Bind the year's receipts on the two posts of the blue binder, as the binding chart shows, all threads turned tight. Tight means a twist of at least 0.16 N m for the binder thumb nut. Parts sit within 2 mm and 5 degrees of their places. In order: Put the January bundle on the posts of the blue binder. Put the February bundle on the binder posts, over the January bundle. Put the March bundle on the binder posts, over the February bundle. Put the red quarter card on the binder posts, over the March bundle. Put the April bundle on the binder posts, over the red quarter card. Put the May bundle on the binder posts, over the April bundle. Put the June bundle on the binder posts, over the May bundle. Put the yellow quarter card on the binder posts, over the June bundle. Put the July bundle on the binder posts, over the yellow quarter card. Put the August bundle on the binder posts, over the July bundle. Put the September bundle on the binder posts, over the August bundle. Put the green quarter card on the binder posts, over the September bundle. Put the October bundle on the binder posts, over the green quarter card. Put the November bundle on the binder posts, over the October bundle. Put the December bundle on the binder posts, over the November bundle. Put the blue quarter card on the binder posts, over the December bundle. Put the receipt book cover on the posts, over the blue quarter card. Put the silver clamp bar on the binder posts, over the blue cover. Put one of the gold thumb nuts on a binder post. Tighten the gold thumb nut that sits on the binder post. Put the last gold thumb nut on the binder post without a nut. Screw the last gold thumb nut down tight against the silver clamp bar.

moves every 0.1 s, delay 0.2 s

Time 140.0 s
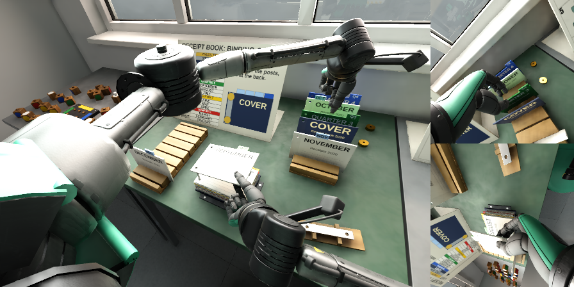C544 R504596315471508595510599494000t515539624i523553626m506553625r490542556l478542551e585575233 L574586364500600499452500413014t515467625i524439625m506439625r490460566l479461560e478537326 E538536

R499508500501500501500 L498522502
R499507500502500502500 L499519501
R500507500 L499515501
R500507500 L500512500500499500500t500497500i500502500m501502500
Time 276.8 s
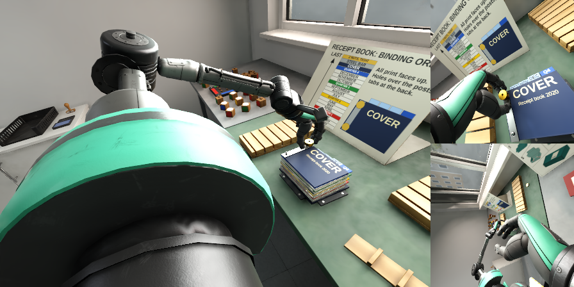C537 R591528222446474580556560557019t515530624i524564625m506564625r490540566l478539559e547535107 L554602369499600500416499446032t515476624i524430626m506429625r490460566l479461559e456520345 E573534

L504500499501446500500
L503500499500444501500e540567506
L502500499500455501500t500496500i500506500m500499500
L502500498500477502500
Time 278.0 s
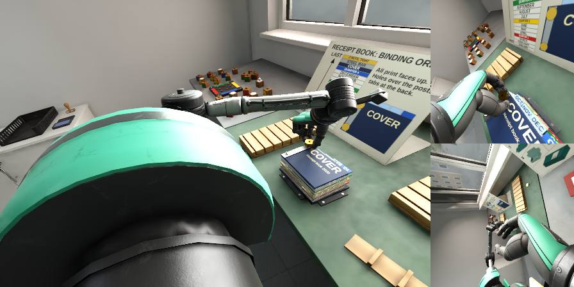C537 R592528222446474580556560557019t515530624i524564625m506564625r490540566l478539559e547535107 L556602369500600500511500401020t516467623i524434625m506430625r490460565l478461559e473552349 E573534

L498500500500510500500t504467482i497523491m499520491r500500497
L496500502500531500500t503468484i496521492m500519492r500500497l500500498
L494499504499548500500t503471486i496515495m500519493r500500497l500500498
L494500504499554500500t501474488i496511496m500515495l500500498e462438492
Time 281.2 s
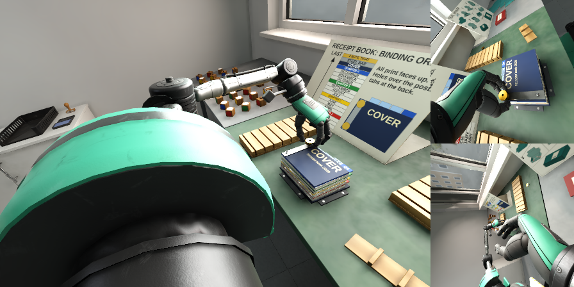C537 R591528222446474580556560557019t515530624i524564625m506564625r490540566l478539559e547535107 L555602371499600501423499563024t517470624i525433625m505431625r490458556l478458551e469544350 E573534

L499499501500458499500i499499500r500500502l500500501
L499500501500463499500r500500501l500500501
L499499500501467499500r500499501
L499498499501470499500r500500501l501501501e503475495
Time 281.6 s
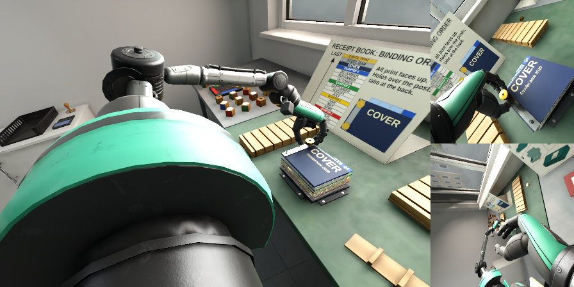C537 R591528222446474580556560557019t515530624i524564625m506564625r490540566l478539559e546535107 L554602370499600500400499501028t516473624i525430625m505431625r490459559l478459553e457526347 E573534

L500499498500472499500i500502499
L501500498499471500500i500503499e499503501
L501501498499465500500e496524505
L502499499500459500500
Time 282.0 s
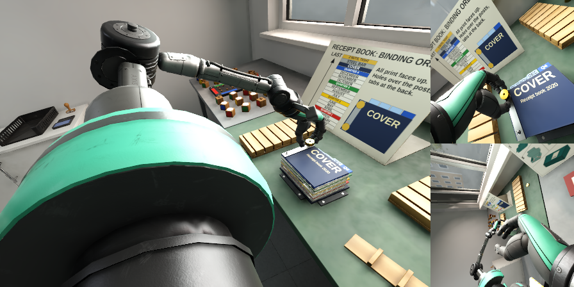C537 R591528222446474580556560557019t515530624i524564625m506564625r490540566l478539559e547535107 L554602370499600500409499459028t516473624i525430625m505431625r490459560l478460554e458516345 E573534

L502499500501453500500
L502500500501448500500
L503500499501444501500
L502500499501443501500t499503501i499499501m501501500r500500504l501501504
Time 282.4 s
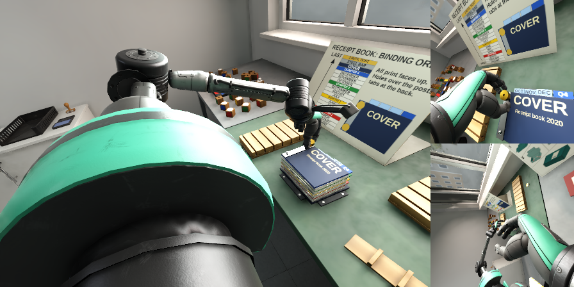C537 R592528222446474580556560557019t515530624i524564625m506564625r490540566l478539559e547535107 L555602370500600499450499413028t516473624i525431625m505431625r490459560l478460554e459528347 E573534

L501500498500459501500t499498501i499503501m501505500r500500506l501501505
L500500497500482502500
Lt499495500i500506500m500505500r500500503
Lt500496499i499503499m500503499r500500501
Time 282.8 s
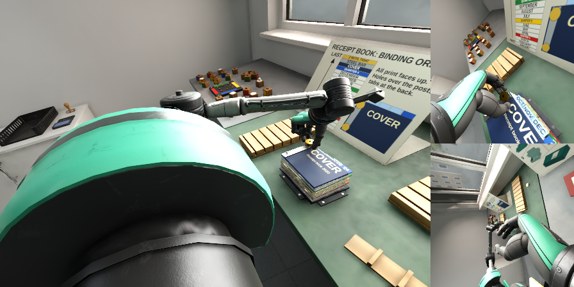C537 R591528222446474580556560557019t515530624i524564625m506564625r490540566l478539559e546535107 L555602370501600500515500401026t516474624i524432626m506433626r490460564l479461558e472552349 E573534

L500501499500501500500t501486496i499508498m500507497r500500498l500500498
Lt502478492i498512496m499511495r500500497
Li498512496m499511495r500500497l500500497
Lt502479493i498514496m499513495r500500497
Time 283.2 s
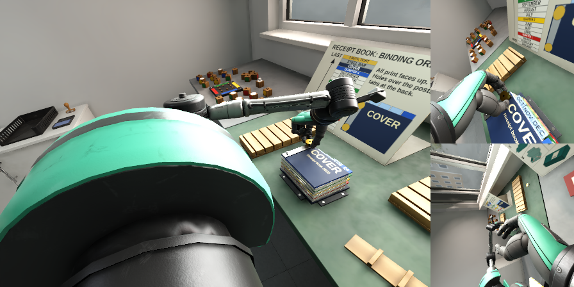C537 R592528222446474580556560557019t515530624i524564625m506564625r490540566l478539559e547535107 L555602370500600500516500401018t515468623i524434626m506436625r490459565l479461558e474554349 E573534

L499500500499513500500t503481493r500500497l501499498
L498500502499532500500m500512496r500500497l501499498
L498500502500545500500t502482493i498511496m501510496r500500497l501499498
L498500502500549500500t500484494i498509497m501507497l500500498e468436495
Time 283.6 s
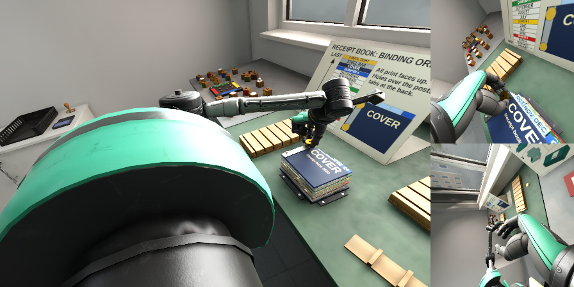C537 R592528222446474580556560557019t515530624i524564625m506564625r490540566l478539559e547535107 L555602370500600500509500400016t515467623i525436625m505437625r490460562l479460556e472552349 E573534

L498500501499550500500t499486496i498508498m501505498r500499497l500500498
L497500501499550500500t499487496i498507498l500500498
L497500502499545499500i498508498l500499498
L497500502499537499500r499499499
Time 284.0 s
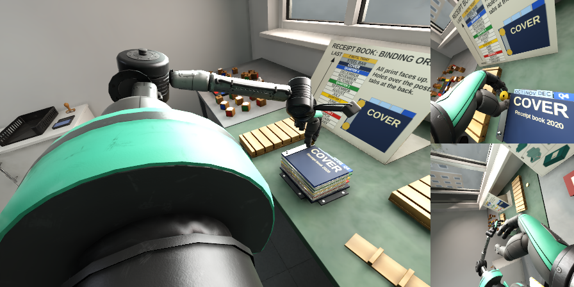C537 R591528222446474580556560557019t515530624i524564625m506564625r490540566l478539559e547535107 L555602370499600500436499423017t517468623i524435625m506437625r490459558l479460553e459528348 E573534

L497500503500531499500t498489497
L498500503501529500500r500499499
L498500504501529500500r500499499e495518503
L499501503500531500500m500506498e498526505
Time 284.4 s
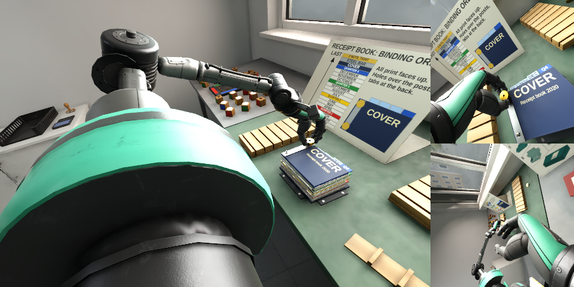C537 R591528222446474580556560557019t515530624i524564625m506564625r490540566l478539559e546535107 L555602370499600500407499462017t517467623i524434626m506436625r490458557l478459551e457519345 E573534

L499501503499532500500t498486495i498512497m500508497r500499500
L500501503499534500500t500473488i497518493m499515493r500500501l500500501
L500501502500536500500t502463480i496524490m499521490
L500501501500536500500t502463480i496525490
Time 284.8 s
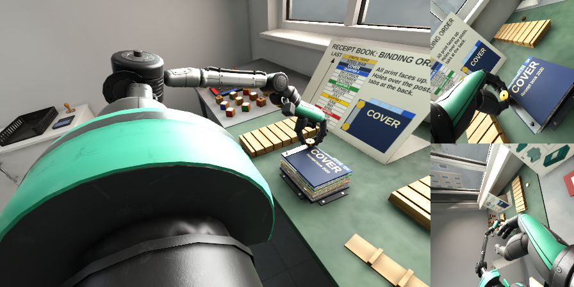C537 R591528222446474580556560557019t515530624i524564625m506564625r490540566l478539559e547535107 L555602371500600500401500512017t517466623i525434626m506436625r490457556l478459551e457528347 E573534

L501500501500536501500t502462479r500499499l500500499
L501500499500537501500t500462479m498520490
L500500498500537501500
L500500498500537501500t497464481i492522491m498517492
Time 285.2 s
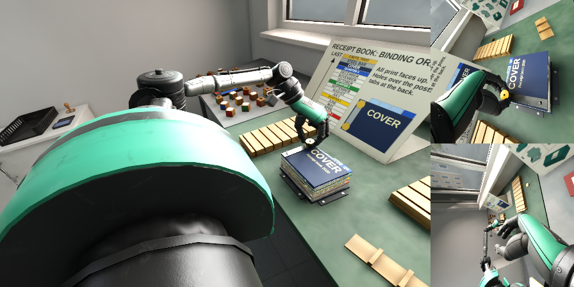C537 R591528222446474580556560557019t515530624i524564625m506564625r490540566l478539559e547535107 L555602371500600501420500560014t520466623i528436625m508438625r490457557l478459551e464539349 E573534

L500500498499535501500t495466482i492521492m498515493
L500499498499523501500t492467484i493521492m498513494
Lt489468484m499510495
Lt488469485m500508496
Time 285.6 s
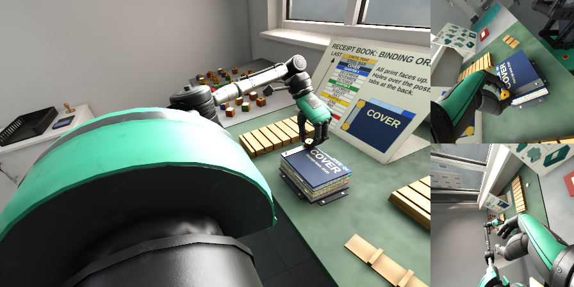C537 R591528222446474580556560557019t515530624i524564625m506564625r490540566l478539559e546535107 L555602371501600500458501591013t526466623i524435625m506442624r490457556l478459551e479551349 E573534

Lt487469485i497521492
hold
Lt486470485
Lt485469485
Lt484469485
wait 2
Lt492484494i499511497m500504498
Lt501500500i500500501m500501500
Lt500501500i500499500m500499500
Lt499501500i500499500m500498500
Lt498501500i500498499m500497500
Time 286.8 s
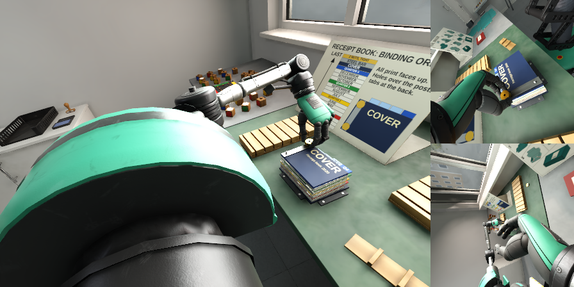C537 R591528222446474580556560557019t515530624i524564625m506564625r490540566l478539559e547535107 L555602371500600500461500592014t525467623i524434626m505442624r490457556l478459551e482552349 E573534

Lt498502500i500497500m500496500
Lt494509501i500493500m501488501r500502503l500501503
Lt490511501i500495500m501487501r500501503
Lt491508501i500498500m502491501r500502506l501502506
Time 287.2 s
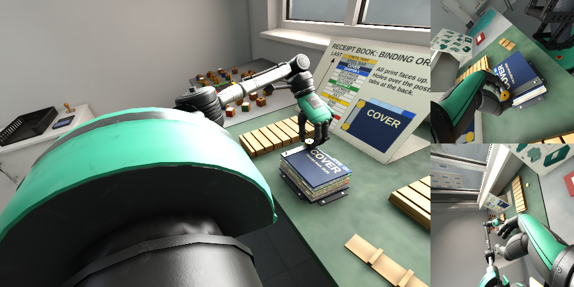C537 R591528222446474580556560557019t515530624i524564625m506564625r490540566l478539559e547535107 L555602371500600500462500592019t526469624i524431626m505439624r490457556l478459551e482552349 E573534

Lt495502500i500502500m501498500
Ll501500503
Lr500500502l500500502
L500496500r500500502l500500502
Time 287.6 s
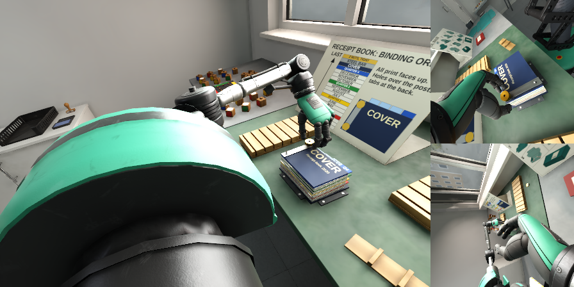C537 R591528222446474580556560557019t515530624i524564625m506564625r490540566l478539559e547535107 L555602371500600500462500592037t516479625i524427626m506427625r490459561l478461556e482552349 E573534

L500491500t499500500
L503486498500499500500t499502500i500498500m500498500r500500502
L509482493500497500500
L519485484501493500500r500501501
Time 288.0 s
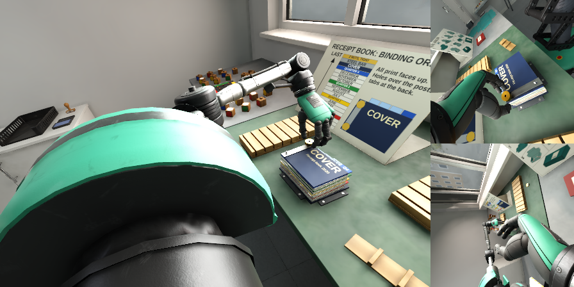C537 R591528222446474580556560557019t515530624i524564625m506564625r490540566l478539559e547535107 L555601371500600500462500592035t516478624i524429626m506428625r490459564l478461559e482551349 E573534

L532495475501488500500e505499500
L540503469500486500500
L542505467500485499500
L542506466500484499500
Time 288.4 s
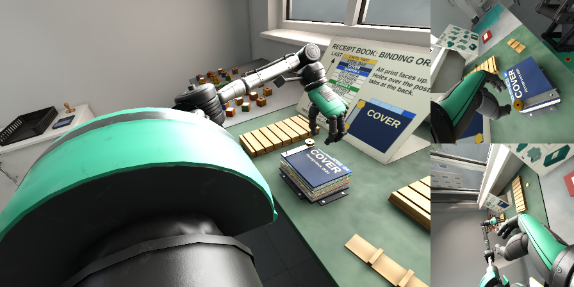C537 R591528222446474580556560557019t515530624i524564625m506564625r490540566l478539559e547535107 L561595367500600501455499589038t515480624i524427626m506426625r490460566l478461559e483551349 E573534

L542506467500484499500
L542505467500484499500
L542505466500485499500
L543505466501485499500
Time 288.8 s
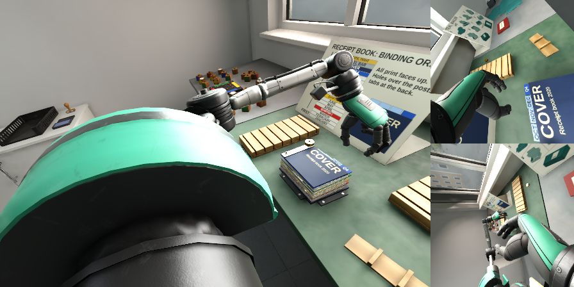C537 R591528222446474580556560557019t515530624i524564625m506564625r490540566l478539559e547535107 L581598351499600500434499575038t515480624i524427626m506426625r490460566l478461559e489554348 E573534

L542506467501484499500e525505492
L542506466500484499500
L542505466500485499500
L542505466501485499500
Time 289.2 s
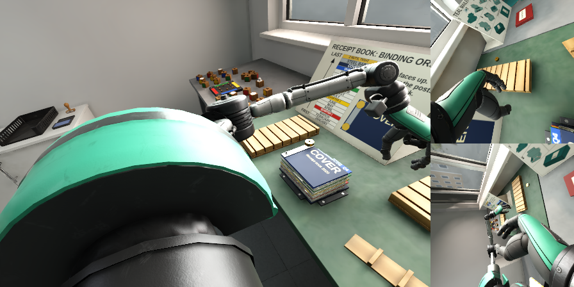C537 R591528222446474580556560557019t515530624i524564625m506564625r490540566l478539559e547535107 L599600337499600500418499558038t515480624i524427626m506426625r490460566l478461559e500558345 E573534

L542505467501484499500
L542505467501484499500
L542505467501484499500
L543505467501485498500
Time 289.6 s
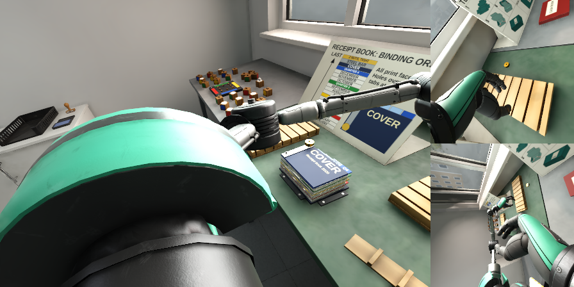C537 R591528222446474580556560557019t515530624i524564625m506564625r490540566l478539559e547535107 L617603323499600500408499538038t515480624i524427626m506426625r490460566l478461559e513560338 E573534

L542505467501485499500
L542505467501484499500e538493463
L542505468502484499500
L533509475502488499500
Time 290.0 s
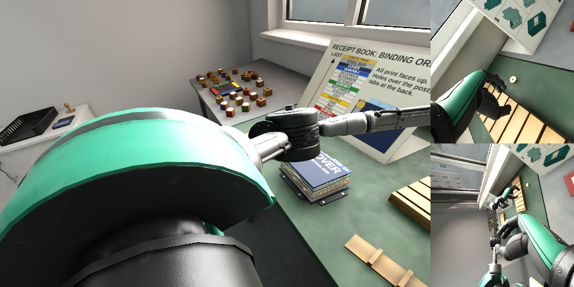C537 R591528222446474580556560557019t515530624i524564625m506564625r490540566l478539559e547535107 L635605309499600499401499516038t515480624i524427626m506426625r490460566l478461559e529561326 E573534

L518517485501493499500
L507519495
L502512500
L500505500
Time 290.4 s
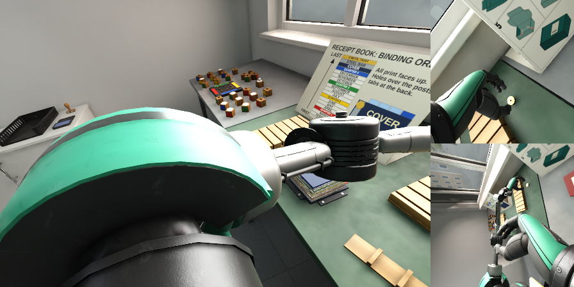C537 R591528222446474580556560557019t515530624i524564625m506564625r490540566l478539559e547535107 L648609299499600500400499500038t515480624i524427626m506426625r490460566l478461559e541558310 E573534

hold
hold
hold
L500500501
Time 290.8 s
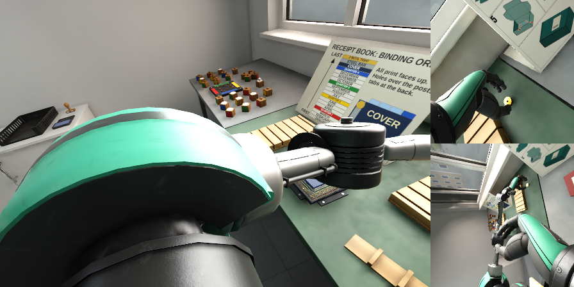C537 R591528222446474580556560557019t515530624i524564625m506564625r490540566l478539559e547535107 L649613298499600500400499498038t515480624i524427626m506426625r490460566l478461559e542560309 E573534

hold
hold
L499506503500499499500
L497513507t500499500i500501500m500501500
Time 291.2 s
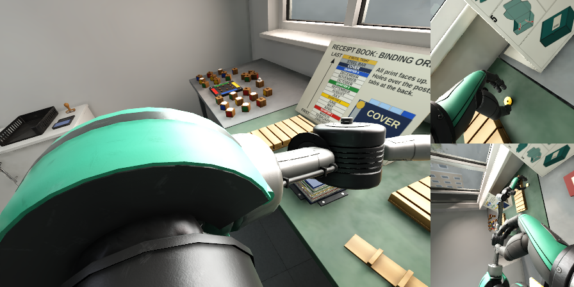C537 R591528222446474580556560557019t515530624i524564625m506564625r490540566l478539559e547535107 L649614298499600500400499498038t515480624i524427626m506426625r490460566l478461559e542560309 E573534

L497516507
L498513504500499500500t500498500i500502500m500502500
L499511501t500496500i500503500
L500509501t500499500i500501500
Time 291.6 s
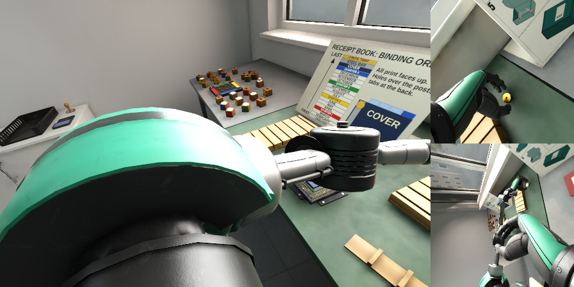C537 R591528222446474580556560557019t515530624i524564625m506564625r490540566l478539559e547535107 L648619300500600500400500497037t515479624i524428626m506427625r490460566l478461559e541562309 E573534

L500506500
hold
hold
Lt500498500i500504500m500502500
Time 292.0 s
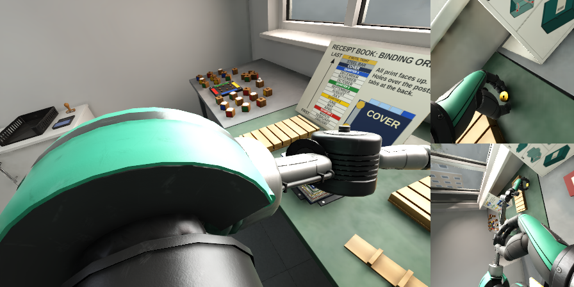C537 R591528222446474580556560557019t515530624i524564625m506564625r490540566l478539559e547535107 L648622301500600500400500497034t515477624i524430626m506428625r490460566l478461559e541563308 E573534

Lt500495500i500506500m500504500
Lm500505500
Lt500496500i500505500m500505500
Lt500496500m500505500
Lt500493498i499506498m500503499
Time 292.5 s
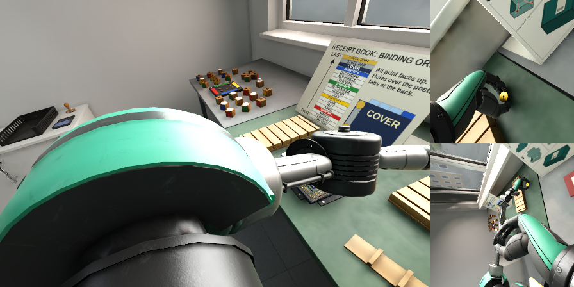C537 R592528222446474580556560557019t515530624i524564625m506564625r490540566l478539559e547535107 L648622301500600500400500497025t515473624i524434626m506433625r490460566l478461559e541563308 E573534

Lt502478493i498513496m500509496r500499498l501500498
Lt503473490i498515495m499512495r500500497
L500498500t503475491l501499497
L498488500i498515495r500500497
